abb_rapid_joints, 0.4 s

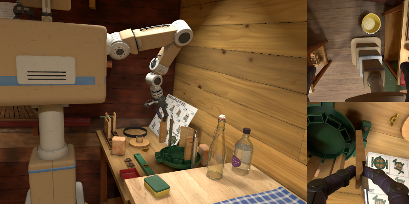R joints 26 112 -86 137 -31 -41 89, 104 -557 1051, 11 -33 -94, 97 25 2, 4, tips 0 -9 145, 0 12 146. L joints 157 -9 -146 71 -49 83 -105, 390 123 1452, 0 0 -100, 0 -100 0, 126, tips 0 75 146, 0 -74 147. Torso joints 718. Base. Camera -1060 -61 1476, 91 -34 -25, -33 -94 6
T_ROB_R: MoveAbsJ [26.0,111.6,-85.7,136.7,-30.6,-40.9,89.4], vmax, fine, tool0;
T_ROB_R: g_MoveTo 3.6;
T_ROB_R: Set_thumb [0.0,-8.6,145.1];
T_ROB_R: Set_index [0.0,11.6,145.9];
T_ROB_L: MoveAbsJ [156.8,-8.9,-146.4,70.7,-49.4,82.6,-105.0], vmax, fine, tool0;
T_ROB_L: g_MoveTo 126.1;
T_ROB_L: Set_thumb [0.0,74.6,146.0];
T_ROB_L: Set_index [0.0,-74.1,146.5];
Set_torso [718.3];
Set_base [0.0,0.0,0.0];

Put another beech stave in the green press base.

T_ROB_R: MoveAbsJ [25.8,112.9,-89.1,123.7,-26.0,-29.4,92.2], vmax, fine, tool0;
T_ROB_R: g_MoveTo 0.0;
T_ROB_R: Set_thumb [0.0,10.3,135.0];
T_ROB_R: Set_index [0.0,-18.1,129.1];
T_ROB_L: MoveAbsJ [156.8,-9.0,-146.5,70.6,-49.3,82.6,-105.0], vmax, fine, tool0;
Set_base [0.0,-0.1,0.0];
